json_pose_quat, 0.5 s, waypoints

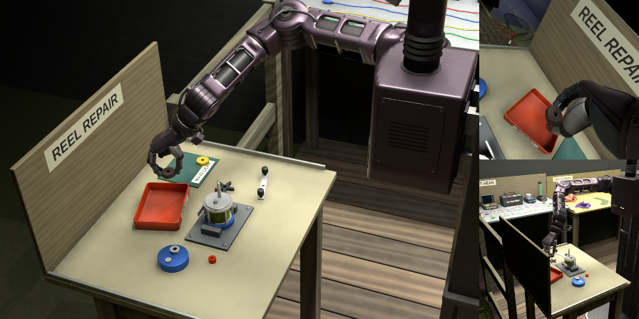R 598 -1 132, -1 0 -100, 94 35 -1, 27, tips 13 19 104, 20 58 106, 5 57 105, -9 36 47, -18 35 43. Base. Camera -99 1067 1075, 35 -73 -59, -92 -39 -6
{"arm": {"position": [0.598, -0.001, 0.132], "rotation": [0.003, -0.569, -0.822, 0.002], "gripper": 0.027, "thumb": [0.013, 0.019, 0.104], "index": [0.020, 0.058, 0.106], "middle": [0.005, 0.057, 0.105], "ring": [-0.009, 0.036, 0.047], "little": [-0.018, 0.035, 0.043]}, "base": [0.000, 0.000, 0.000]}

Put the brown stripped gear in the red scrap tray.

{"arm": {"position": [0.619, 0.000, 0.056], "rotation": [0.003, -0.512, -0.859, 0.001], "gripper": 0.012, "thumb": [0.015, 0.029, 0.102], "index": [0.020, 0.052, 0.105], "middle": [0.005, 0.054, 0.104], "little": [-0.018, 0.035, 0.042]}}
